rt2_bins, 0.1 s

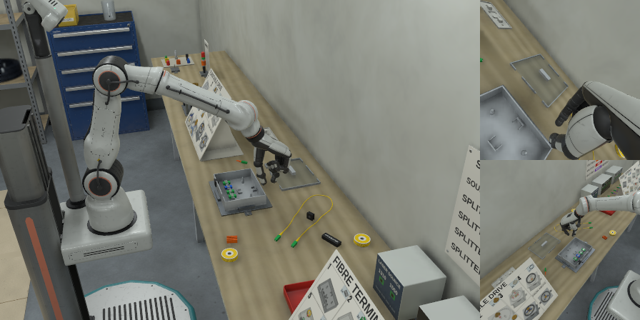R 619 -56 91, -10 -9 -99, 96 25 -12, 6, tips 21 47 176, 22 86 178, 9 62 105, -14 56 93, -31 57 83. Base. Camera 189 -1406 952, 21 85 -48, 97 -25 -4

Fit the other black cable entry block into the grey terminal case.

0 140 114 128 131 131 134 244 128 128 128 128 128 128 128 128 128 128 128 128 128 128 128 128 128 128
